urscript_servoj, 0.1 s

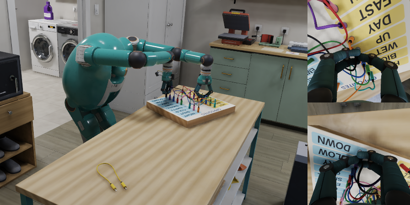R joints 119 25 -81 90 94 -84 -2, 439 95 74, 1 0 -100, -3 100 0, 0, tips 0 -8 130, 12 4 130, -12 4 130. L joints 102 42 -58 57 79 -97 -105, 651 175 74, 0 0 -100, 77 64 0, 0, tips 0 7 130, 12 -4 130, -12 -3 130. Torso joints 394. Base. Camera 1252 -1552 705, -45 82 -35, 87 50 6
servoj([2.0688, 0.4389, -1.4102, 1.5621, 1.6382, -1.4653, -0.0364]) # right
rq_move(255) # right
set_thumb([0.000, -0.008, 0.130]) # right
set_index([0.012, 0.004, 0.130]) # right
set_middle([-0.012, 0.004, 0.130]) # right
servoj([1.7747, 0.7391, -1.0161, 0.9998, 1.3733, -1.6854, -1.8318]) # left
rq_move(255) # left
set_thumb([0.000, 0.007, 0.130]) # left
set_index([0.012, -0.004, 0.130]) # left
set_middle([-0.012, -0.003, 0.130]) # left
set_torso([0.394])
set_base([0.000, 0.000, 0.0000])

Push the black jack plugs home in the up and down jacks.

servoj([2.0633, 0.4308, -1.4143, 1.5468, 1.6400, -1.4674, -0.0459]) # right
set_thumb([0.000, -0.007, 0.129]) # right
set_index([0.012, 0.000, 0.131]) # right
set_middle([-0.012, 0.001, 0.130]) # right
servoj([1.7574, 0.7257, -1.0218, 0.9788, 1.3628, -1.6639, -1.8451]) # left
rq_move(254) # left
set_thumb([0.000, 0.007, 0.129]) # left
set_index([0.012, -0.001, 0.131]) # left
set_middle([-0.012, 0.000, 0.131]) # left
